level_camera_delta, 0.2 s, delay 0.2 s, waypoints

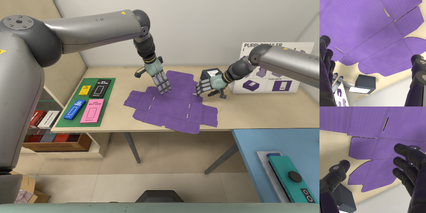R 251 506 522, -42 87 24, -91 -41 -12, 72, tips 0 -48 145, 23 42 146, 0 42 146, -23 42 146. L -7 440 540, 24 96 15, -49 -1 87, 126, tips 0 76 145, 23 -74 147, 0 -74 147, -23 -74 147. Base. Head 0 50. Camera 591, 0 77 64, 100 0 0

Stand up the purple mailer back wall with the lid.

R500500499500501501498t500503500i500501500m500501500r500501500 L480540560494435459500 B500501500
